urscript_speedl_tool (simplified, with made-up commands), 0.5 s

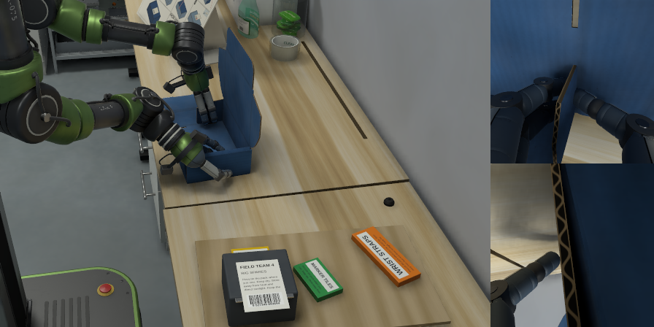R -19 891 1188, 68 65 34, -37 -11 92, 52, tips 0 -21 144, 12 45 146, -12 50 147. L -63 905 1410, 28 95 -14, -23 21 95, 0, tips 0 7 141, 12 -6 143, -12 -6 145. Base. Camera 922, 2 60 80, 100 -3 0

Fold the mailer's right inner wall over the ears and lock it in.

right: speedl(in_tool([0.001, 0.000, 0.001, 0.00, 0.00, 0.00]), a=5)
right: rq_move(255)
right: set_thumb([0.000, 0.051, -0.021])
right: set_index([0.000, -0.048, -0.011])
right: set_middle([0.000, -0.054, -0.011])
left: speedl(in_tool([0.000, -0.001, 0.000, 0.00, 0.00, 0.00]), a=5)
left: rq_move(255)
left: set_thumb([0.000, 0.000, 0.000])
left: set_index([0.000, 0.000, 0.000])
left: set_middle([0.000, 0.000, 0.000])
set_base([0.000, 0.000, 0.000])
